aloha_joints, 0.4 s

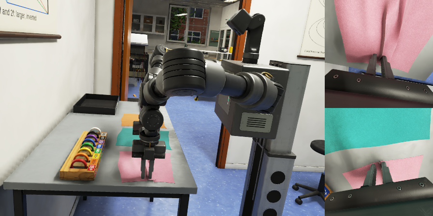R joints 103 -15 -115 84 -63 15 94, 457 84 13, 0 0 -100, -99 -11 0, 16. L joints 107 42 -123 123 -65 -1 84, 434 296 13, 0 0 -100, -99 -11 0, 14. Torso joints 687. Base. Camera 406 1113 464, -1 -97 -25, -100 -1 9
[1.875, 0.734, -2.151, 2.152, -1.141, -0.010, 1.461, 0.12, 1.793, -0.268, -2.000, 1.471, -1.105, 0.267, 1.647, 0.14, 0.687, 0.000, 0.000, 0.000]

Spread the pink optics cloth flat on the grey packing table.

[1.869, 0.733, -2.152, 2.144, -1.138, -0.013, 1.454, 0.09, 1.786, -0.270, -2.005, 1.467, -1.102, 0.262, 1.645, 0.11, 0.687, 0.000, 0.000, 0.000]
